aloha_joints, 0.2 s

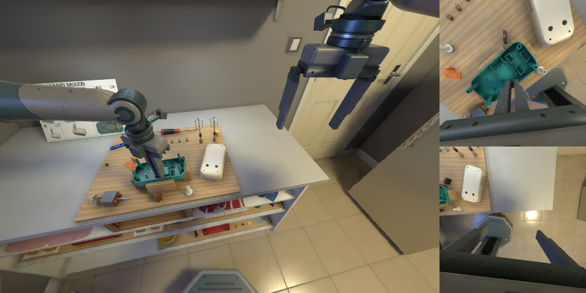R joints 126 47 -92 118 -57 100 -107, 451 -224 1194, 0 0 -100, 0 -100 0, 128. L joints 108 49 -105 131 98 -81 59, 459 219 975, 0 0 -100, -35 -94 0, 10. Torso joints 678. Base. Camera 138 0 1408, 73 0 -69, 0 -100 0
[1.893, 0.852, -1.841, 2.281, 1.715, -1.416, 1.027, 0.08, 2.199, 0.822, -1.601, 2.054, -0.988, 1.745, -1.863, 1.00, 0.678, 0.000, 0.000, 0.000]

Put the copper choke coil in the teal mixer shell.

[1.882, 0.852, -1.846, 2.282, 1.700, -1.410, 1.030, 0.00, 2.199, 0.821, -1.601, 2.054, -0.988, 1.745, -1.863, 1.00, 0.678, 0.000, 0.000, 0.000]
